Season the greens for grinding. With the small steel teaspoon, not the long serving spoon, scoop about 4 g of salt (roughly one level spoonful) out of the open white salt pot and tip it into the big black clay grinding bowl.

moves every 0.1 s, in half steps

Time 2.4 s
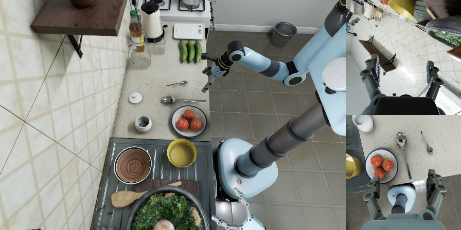C561 R542692402456590500520510597104e642669398 L549690261428508569439539431104e660649228

R500500500500500500460
R496500501498504500460 L494490511502504500500
R489498504492512498460 L482474529504508503500
R482498507489522496460 L469458549507512504500
R476500507485530495463 L460444563509518504500
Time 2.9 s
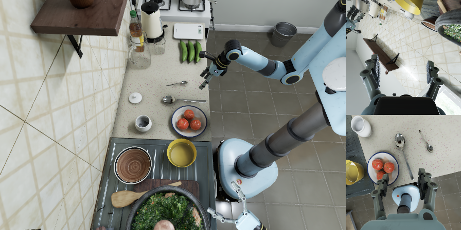C561 R539692403458591499531515594064e639669399 L544684269432504574433540437104e657651230

R474498509483534494500 L457434571507520504500
R473496511483534494500 L456430573505522503500
R473494511483534494500 L459428571504522503500
R473494511483536494500 L457424571504520503500
R475494513483536494500 L459424569500518502500
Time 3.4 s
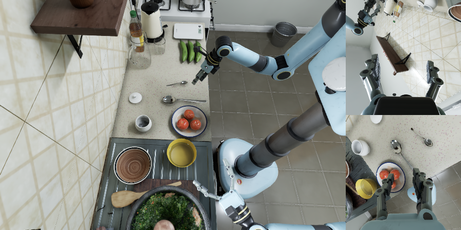C561 R532691406462592497560527575048e629667404 L533665288447498585422541452104e643657238

R475492513485534493500 L460422567498518502500
R476490516485534493500 L462420564496516499500
R476490516485536493500 L461418559494514499500
R476490516485536495500 L464416556492512498500
R478488516485536495500 L464416554490508498500
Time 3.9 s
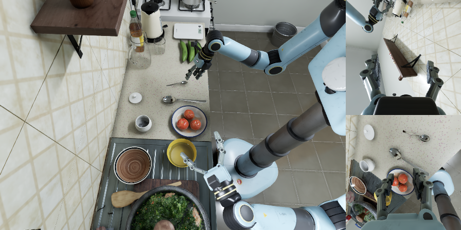C561 R525689410466594496582532547048e620663409 L522644304459503591417539461104e625659248

R480486518487536493500 L468426544491504496500
R480484518487536493500 L477442532493502496500
R478484516487536493500 L487464516
R480484516487536493500
R482482517487536493500
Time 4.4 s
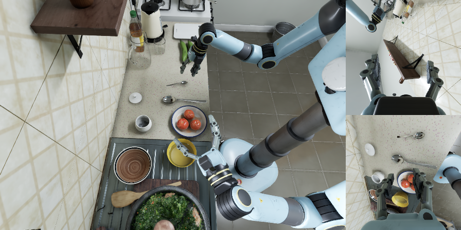C561 R520685414471596494595529513048e612659413 L517634310460508591417539460104e614657253

R482482519489536494500 L502500500
R481482521489536494500
R482482519489536494500
R484480519489536494500
R484478519489538492500
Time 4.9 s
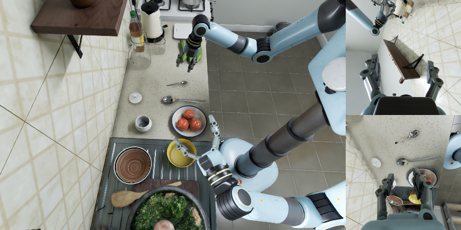C561 R515680420475597493595523478048e605654418 L517634310460508591417539460104e614657253

R485478521489538492500
R485476521489536494500
R486476520489536494500
R486476520489536494500
R488476520489538492500
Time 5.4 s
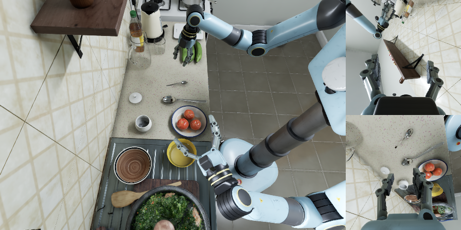C561 R511674425479597491583513445048e598647422 L517634310460508591417539460104e614657253

R488474520489538492500
R489472522489536492500
R490474520489536492500
R490472520491536492500
R490472520491538494500
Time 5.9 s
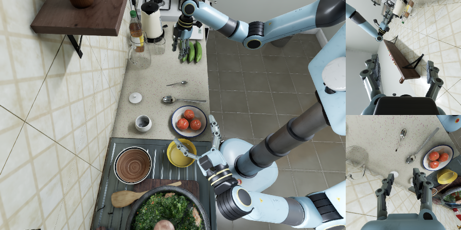C561 R508667430483598488560501420048e592640426 L517634310460508591417539460104e614657253

R492472521489538494500
R494470521489536492500
R494470521491536492500 L502498500
R494470519491536492500
R495474515491532492500
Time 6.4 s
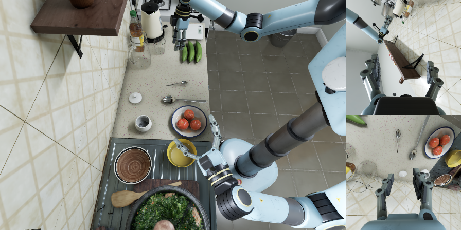C561 R506660436485598484529489405048e588633430 L517634310460508591417539460104e614657253

R498478512493524492500
R500488508496514497500
R499494504498506500500
hold
hold
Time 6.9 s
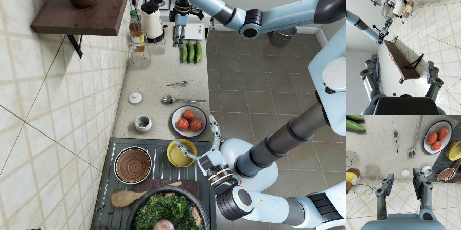C561 R505657437486597483520486403048e587630432 L518634310460508591417539460104e614657253

hold
R502502500 L500502500
R502508500e500510500 L500508500e498508500
R502518500e500520500 L502518500e498520500
R500528500e498530500 L502528500e498530500
R500534500e498536500 L500536500e498536500
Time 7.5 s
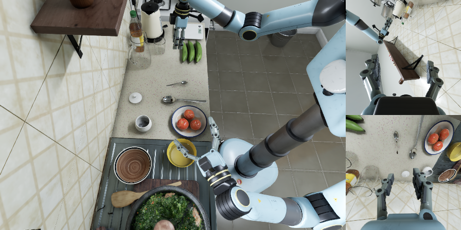C561 R505661437486597483520486403048e587634432 L518638310460508591417539460104e614661253

R500542500e500542500 L500542500e500542500
R502550500e502548498 L502550500e502544500
R502554500e502548498 L502552500e502544500
R502546500e500544498 L502546500e500542500
R500540500e500542500 L500542500e498540500
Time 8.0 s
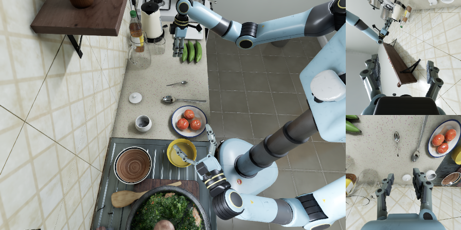C561 R505674437486598483520486403048e587646432 L517650310460508591417539460104e615672254

R500540500e500542500 L500542498e498540500
R500540500e498542500 L502540498e498540498
R502540500e500542500 L502540500e498542498
R502538500e498542500 L502538500e498542500
R502542500e500544500 L500542500e498542500
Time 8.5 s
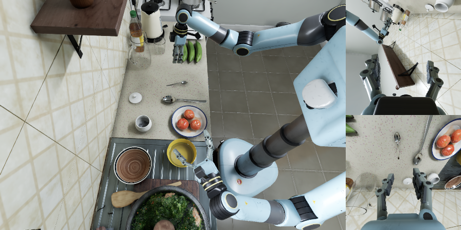C561 R505685437486598483520486403048e587657432 L518661310460508591417539460104e615683253

R500540498e498542500 L500540500e498542500
R500542498e498544500 L500542500e498542500
R500540500e498544500 L502540500e498542500
R502544500e500544500 L502544500e498544498
R502540500e498544500 L502540500e498542498
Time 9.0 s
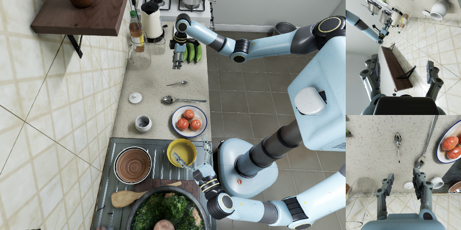C561 R505696437486597483521486403048e587669432 L518673310460508591417539460104e615695253

R502542500e498544500 L500542500e498542498
R500542500e498544500 L500542498e498542498
R500542500e498544500 L500542500e498542498
R500540500e498544500 L502540500e498542498
R502540500e498544500 L502540500e498542500
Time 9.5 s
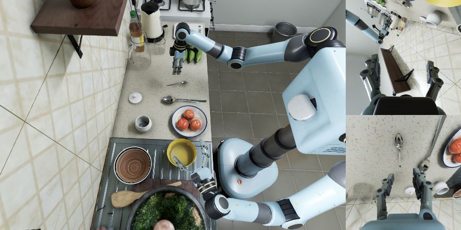C561 R505708437486598483520486403048e587681432 L517684310460508591417539460104e615706253

R502540500e498544500 L500540500e498542498
R500540498e498544500 L500540500e498542500
R500540498e498544500 L500540500e498542498
R500540500e498544502 L502540500e498542498
R502534500e498542502 L502534500e497542495
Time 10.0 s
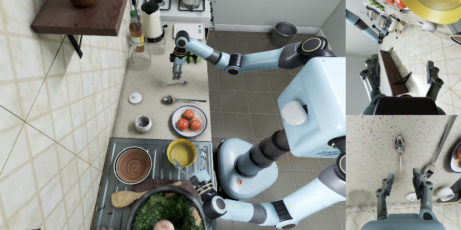C561 R505719437486598483520486403048e586692432 L517695310460508591417539460104e614717253

R500524500e496538501 L502524500e495538495
R500514500e496524501 L500514500e495524497
R502506500
hold
R502502500
